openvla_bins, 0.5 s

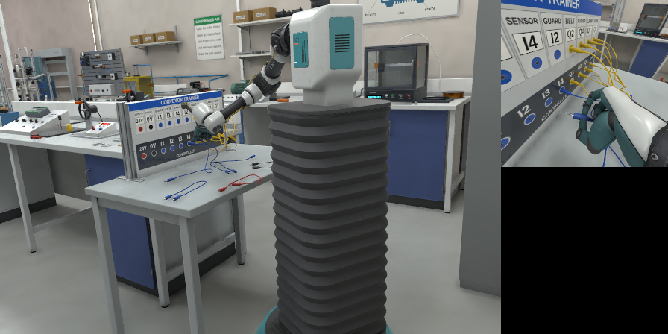R -251 -116 1956, -41 78 48, 42 -31 86, 1, tips 19 35 106, 22 56 108, 7 45 62, -10 43 56, -22 42 51. Base. Camera 1256, -6 -97 -25

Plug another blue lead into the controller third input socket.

114 152 152 104 161 115 0 128 124 130 127 131 130 128 128 128 128 128 128 128 128 128 128 128 128
